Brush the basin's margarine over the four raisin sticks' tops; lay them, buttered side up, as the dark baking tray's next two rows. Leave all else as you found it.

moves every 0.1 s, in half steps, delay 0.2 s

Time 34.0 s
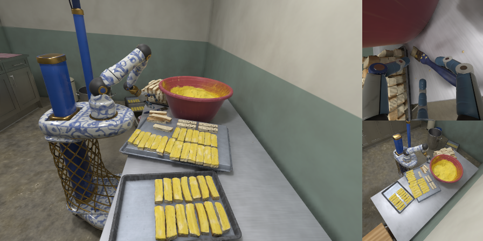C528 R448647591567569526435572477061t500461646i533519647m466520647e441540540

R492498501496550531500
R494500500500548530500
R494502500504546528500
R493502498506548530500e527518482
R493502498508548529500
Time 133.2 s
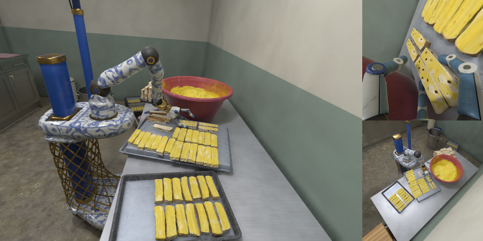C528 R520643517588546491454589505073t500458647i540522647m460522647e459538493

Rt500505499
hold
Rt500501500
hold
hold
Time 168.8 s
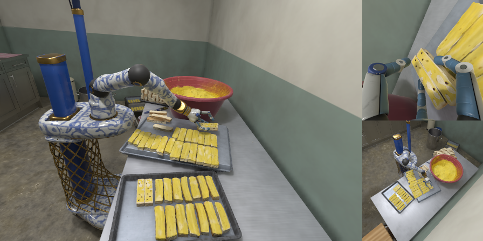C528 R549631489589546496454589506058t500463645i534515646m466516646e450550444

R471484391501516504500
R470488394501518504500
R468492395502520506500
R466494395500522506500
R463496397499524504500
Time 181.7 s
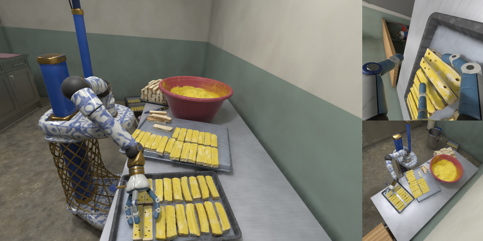C528 R475650348526555420512580559089t500447647i545527647m455526647e402559412

R502448606507500514500
R503458620506500517500t500503500i498498500m503499500
R503464626507498519500t500508500i493496500m507496500
R504470628509498520500t500512500i490494500m510494500e529448545
R504472628509498520500t500512500i490494500m510494500e531456544
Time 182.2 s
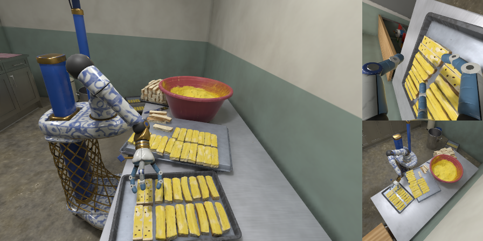C528 R475637377519562424501578563083t500450647i543525647m457525647e407538423

R505474630507498519500t500512500i489494500m510494500e535460545
R505478630506496517500i493496500e538466546
R503478631508494516500t500505499i494497499m505497499e537470548
R503478631506494517500t500502500i498499500m501499500e538474546
R501480632506492517500t500501500i499499500m501500500e540480545
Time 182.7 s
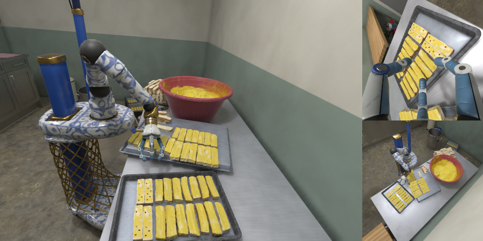C528 R475630412513569429486573567053t500466647i530518647m470518646e415527436

R501482632505490515500t500504499i495497499m504497499e539484543
R498480630505490513500t500502500i498499500m501499500e542488544
R495482634503488514500t500502500i498499500m501499500e544490546
R495484632503484514500t500504499i495497498m505497499e543494548
R492484631502482512500t500501500i499499500m501500500e542496551
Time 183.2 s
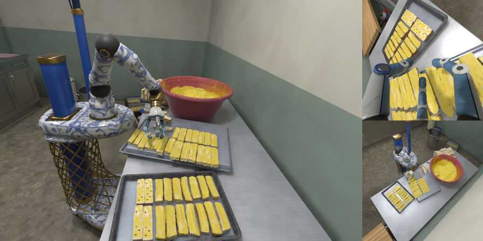C528 R475625447511572432471568567047t500469646i527516646m472516646e426523448

R488484632503480509500t500499500i501500500e542498553
R484484631503476509500m499501501e544500556
R479486631502472510500e543502561
R474488628501470508500e538504565
R470488630503466508500e536504570
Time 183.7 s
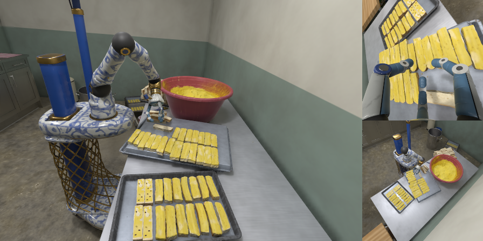C528 R472621479517574435453564561045t500470646i526515646m473516646e436522460

R463490628503462508500e530504572
R458492626502458506500e528506577
R451496624504454505500e522506579
R449496623503452503500e517506583
R448500621504450501500e512510587
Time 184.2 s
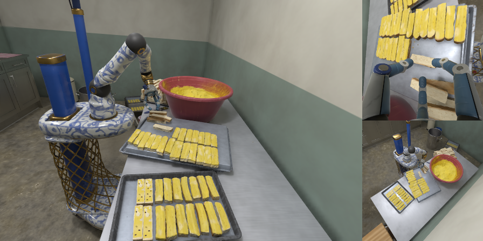C528 R463618513535576445432561540046t500469646i527515646m473516647e445523480

R446506622506446500500e507514589
R448512621508446497500e503516590
R452516620509446495500e498520588
R459524621512446493500e497524586
R466530623516446490500e496530582
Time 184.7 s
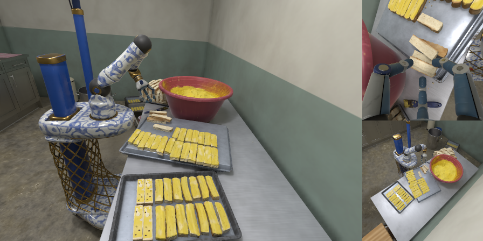C528 R450619546557576470422562507046t500469646i527515646m473516647e448526504

R474538622519448489500e498536577
R483546617521450488500e501540568
R493554611524448489500e507546555
R503564601524448489500e515552541
R515570571518450491500e526552520
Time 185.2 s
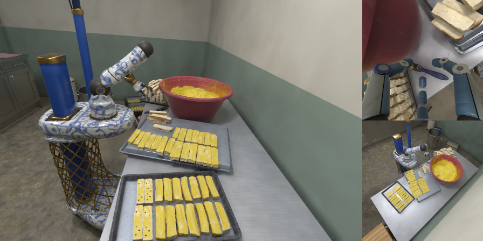C528 R443629579570571511432571481046t500469646i527515646m473516647e447535526

R521574541511452494500
R521572511503462497500
R518568496499474498500
R511552494500486500500
R505536496
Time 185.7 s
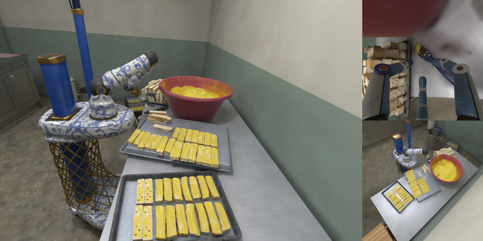C528 R448649593563564544448577463046t500469646i527515646m473516647e454550532

R503518497
R500506500500498500500
hold
R500500500
hold
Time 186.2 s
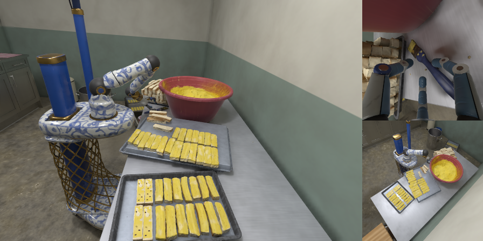C528 R449654593561564546449577462046t500469646i527515646m473516647e456554532

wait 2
R501502502
R503506503
R504508505
R504508505
R504508505500502500500
R503510503
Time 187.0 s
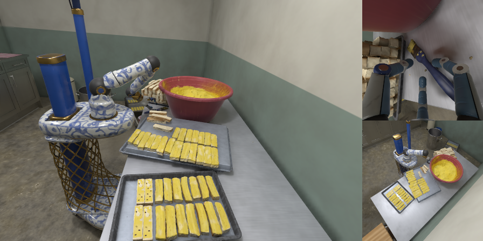C528 R449656594561564546449577462046t500469646i527515646m473516647e456555533

R503512501
R500510500
R498510501
R500510500
R499512498
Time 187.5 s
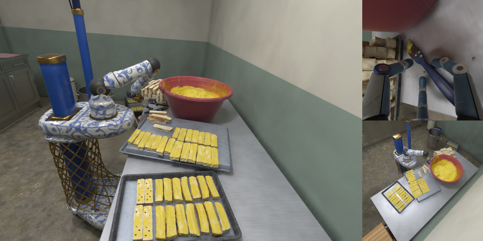C528 R450658594562564546448577462046t500469646i527515646m473516647e457558534

R499512498
R500510500
R502498499
Ri500503501
Rm500503501
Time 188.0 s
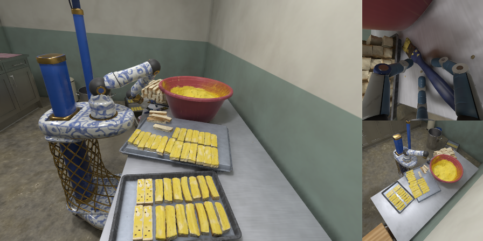C528 R450661594562564546448577462044t500469646i527513646m474513646e457560535

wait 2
Rm499502500
Rt500504500i496498500m505498500
R497504499t500510500i491495500m509495500
R495506498t500511500i490494500m511494500
Rt500511500i490495500m511494500
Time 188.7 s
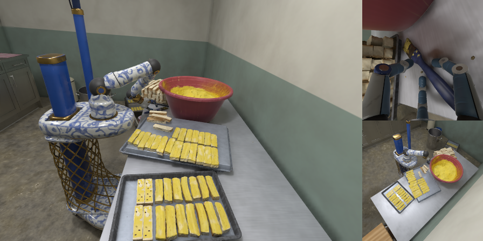C528 R450661594562564546448577462037t500473646i524513647m477513647e457560535

R497502499t500504500i497499499m502499499
R499502498t500503498i494497497m506497497
R499502498t500506496i488494493m512494493
Rt500510495i484492492m516492491
hold
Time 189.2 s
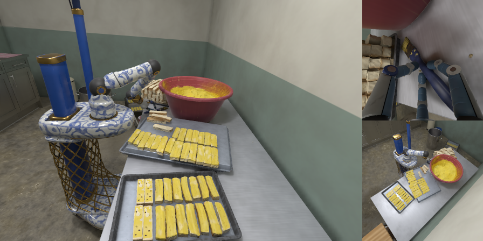C528 R449662594562564546448577462018t500484644i517508646m484507646e457561535

Rt500504498
hold
hold
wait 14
R493486498500502500500
R483470500500506500500
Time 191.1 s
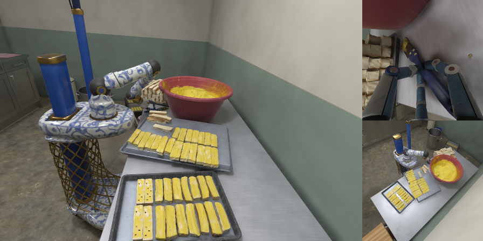C528 R449662594562564546448577462011t500492641i516504645m484503645e457561535

R464452507500516500500
R448438515500528500500
R435428521500536500500
R427420520500540500500
R422416513499538498500
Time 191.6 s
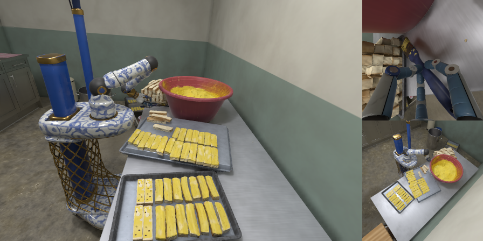C528 R439648596569564534442576472011t500492641i516504645m484503644e450555542

R425414504499534498500e432464542
R438420495500524500500e430436519
R453430487500512500500e435424498
R469446486e456442490
R481464490
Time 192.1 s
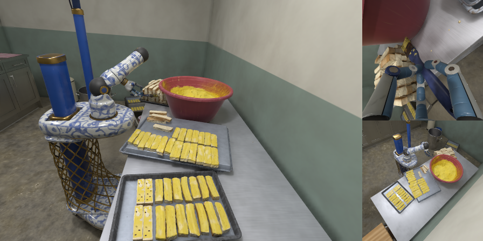C528 R422627595575564516437577487011t500492641i516504645m484503644e433542549

R494482494
hold
hold
hold
hold
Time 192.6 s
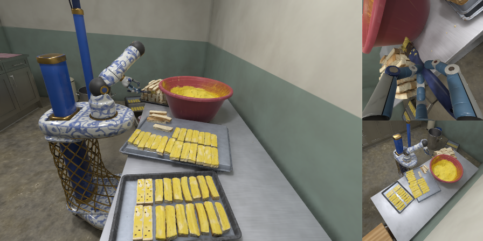C528 R419622594575564515437577487011t500492641i516504645m484503644e430538548

hold
B500499500
B500494500
B500487500
R499498498 B500479500
B500471500
B500464500
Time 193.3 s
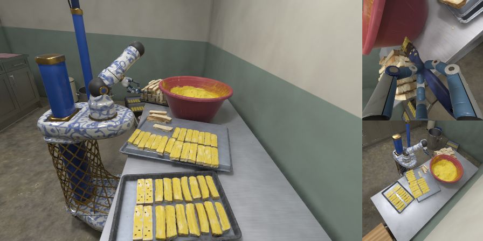C528 R419622589575564515437577487011t500492641i516504645m484503644e430538542

B500458500
B501452500
B501447501
B500443501
B500440500
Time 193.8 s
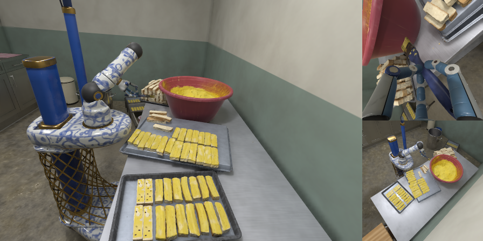C528 R420622568575564515437577487011t500492641i516504645m484503644e431538525

B500438500
B500437500
B500437500
B500438500
B501440500
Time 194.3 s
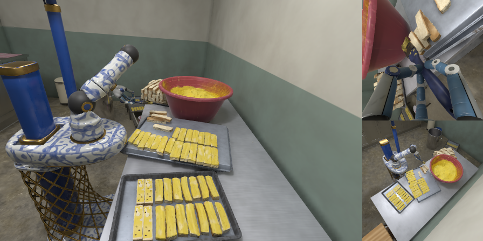C528 R422622534575564516437577487011t500492641i516504645m484503644e433538492

B501443500
B500447501
B500452501
B500457500
B500464500
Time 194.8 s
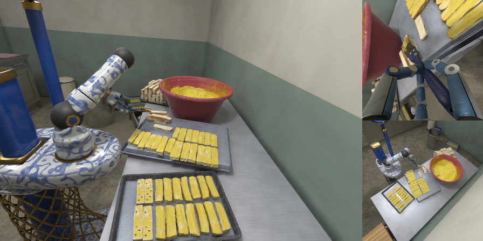C528 R423622501575564516437577487011t500492641i516504645m484503644e434538455

B500472500
B500479500
R500500500 B500487500
B500494500
hold
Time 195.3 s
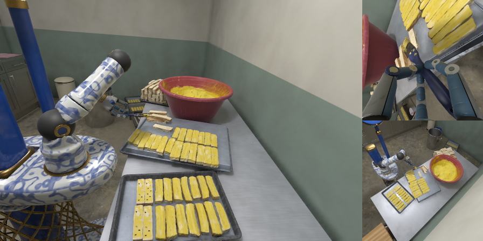C528 R424622487575564516437577487011t500492641i516504645m484503644e435538441

hold
hold
hold
hold
R514500491500502500500
R534500481
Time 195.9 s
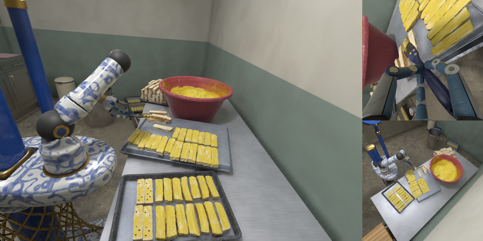C528 R424622487575564516437577487011t500492641i516504645m484503644e435538441

R561500467498506501500
R581502454498508501500e543482444
R597502444498508501500e551482428
R604502441498508501500e548480421
R606502440498510501500e540480417
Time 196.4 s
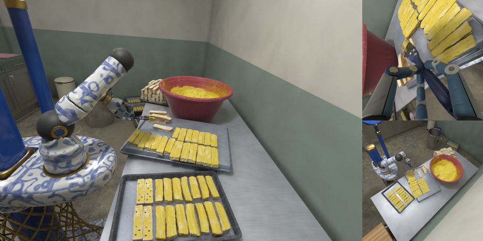C528 R436623480575565512436576489011t500492641i516504645m484503644e442535433

R605502438498510501500e535480415
R605500438498508501500e528482413
R607500438497506499500e522484413
R605502438499506498500e515488418
R605502437500506500500e511490417
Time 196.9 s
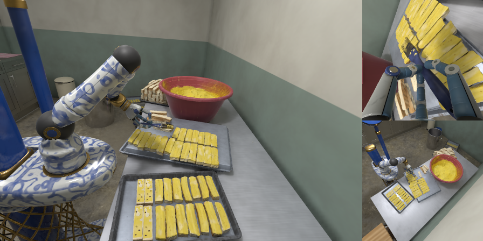C528 R468624462575566505435575493011t500492641i516504645m484503644e454528405

R605500437500506500500e507492421
R603500437500504500500e505496426
R603500437500504500500
R604500435
R604500435499502498500
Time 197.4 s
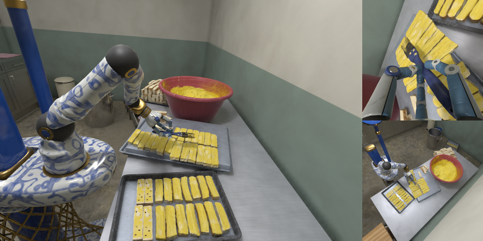C528 R496624445575566501434575496011t500492641i516504645m484503644e455527384

R604500435
R603502433
R601506433e509522450
R601508433e515528452
R601508433501502497500e515530460
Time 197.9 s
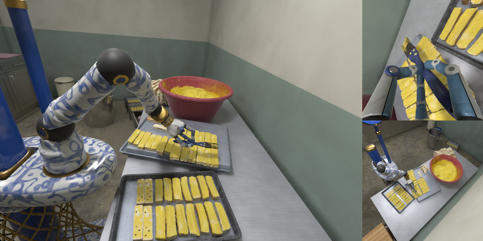C528 R524625427575566499434575496011t500492641i516504645m484503644e456530369

R601512432
R599516432
R599522432501498497500
R597526433
R597532433503498497500
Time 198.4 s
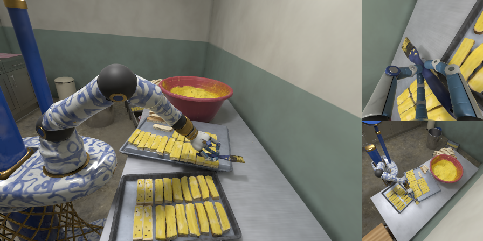C528 R552629408575566499434575497011t500492641i516504645m484503644e461539361

R596538436
R592546437
R589552440501498497500
R578556446503498497500
R567560455
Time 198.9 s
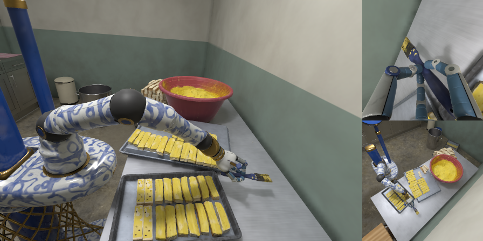C528 R577640389576565500435576498011t500492641i516504645m484503644e469556359

R550558467
R534552481
R521540493
R511530500
R505516502
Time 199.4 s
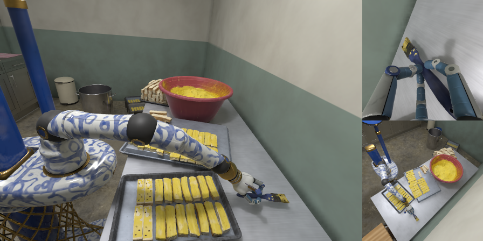C528 R591655379576565502435576498011t500492641i516504645m484503644e475572363

hold
hold
hold
hold
hold
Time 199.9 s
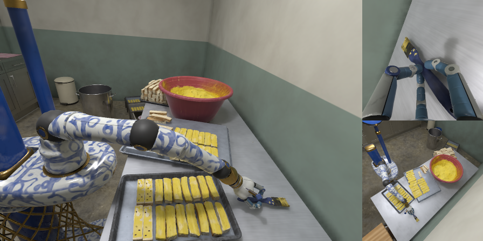C528 R592658379577564502436577498011t500492641i516504645m484503644e475575363

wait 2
R500502500
R500506500
R500510500
R500512500
R500510500
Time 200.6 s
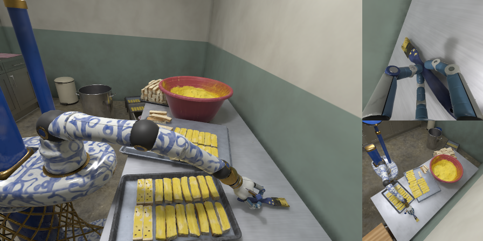C528 R592659379577564502436577498011t500492641i516504645m484503644e476576363

R500510500
R500510500
R500510500502500499500
R500510500
R500510500
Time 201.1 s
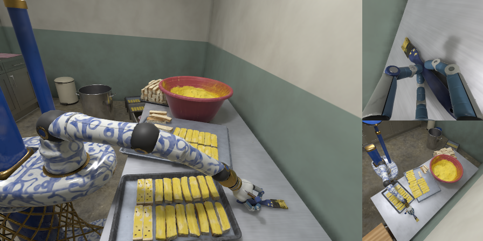C528 R592662379577564502436577498011t500492641i516504645m484503644e476578363

R500510500
R500500500
Ri486499494
R500498500m515498494
hold
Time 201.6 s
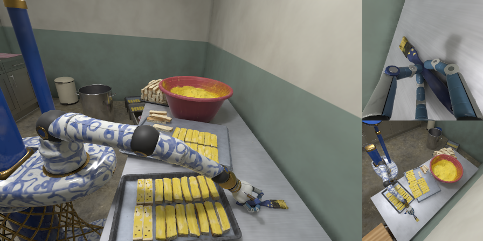C528 R592663379577564502436577499011t500491641i516503644m484503644e476580363

hold
hold
Ri488497494m513496493
R502498499i494499497m507499497
Ri500501500m500501500
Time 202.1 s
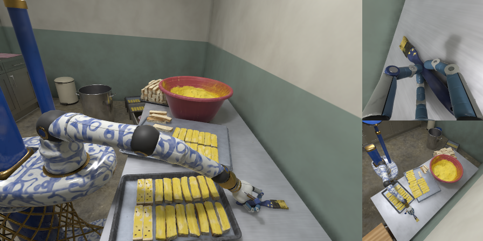C528 R592663379577564502436577499011t500491641i516503644m484503645e476580363

R502496499t500499500i501501500m499501500
R502496499t500498500i501501500m499501500
R502496499t500497501i501501500m499501500
R502494499t500496501i502502500m498502500
R502490499t500487503i508507501m492508501
